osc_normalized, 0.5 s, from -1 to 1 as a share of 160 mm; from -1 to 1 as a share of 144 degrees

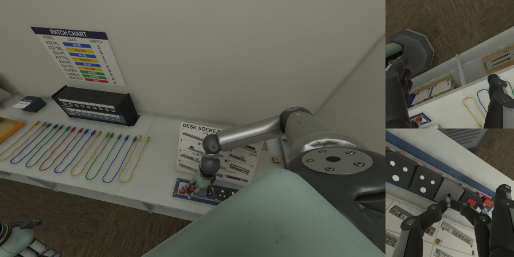R 314 -209 90, 1 7 -100, 14 99 7, 1, tips 0 -12 144, 23 84 143, 0 7 147, -23 81 144. L 401 382 210, -1 -1 -100, 96 26 -1, 126, tips 0 76 145, 23 -74 147, 0 -74 147, -23 -74 147. Base. Head -30 50. Camera 121 -38 838, 56 -32 -77, -50 -87 0

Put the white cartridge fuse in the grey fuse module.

[0.005, 0.015, -0.027, 0.014, 0.014, 0.000, 1.00, 0.000, 0.000, 0.000, 0.000, 0.000, 0.000, 0.000, 0.000, 0.000, 0.000, 0.000, 0.000, 0.000, 0.000, 0.000, 0.000, 0.000, 0.000, -1.00, 0.000, 0.000, 0.000, 0.000, 0.000, 0.000, 0.000, 0.000, 0.000, 0.000, 0.000, 0.000, 0.000, 0.000, 0.000, 0.000, 0.000]
